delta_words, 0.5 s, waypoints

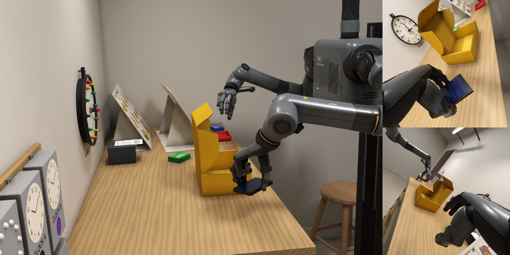R 136 370 1783, -19 86 -47, -34 -50 -80, 58, tips 16 9 124, 27 83 124, 6 83 124, -13 40 67. L 149 427 1101, 0 100 -2, 73 -1 -68, 53, tips 17 -14 124, 27 -83 125, 6 -83 125, -13 -42 57. Base. Camera 1331, -1 23 97, 100 5 0

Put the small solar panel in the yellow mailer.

R right 0t500500500i500500500m500500500r500499500 L right 8 up 20 away 187 ccw 29 close 14t501485498i499508500m500509499r500500500 B500500500
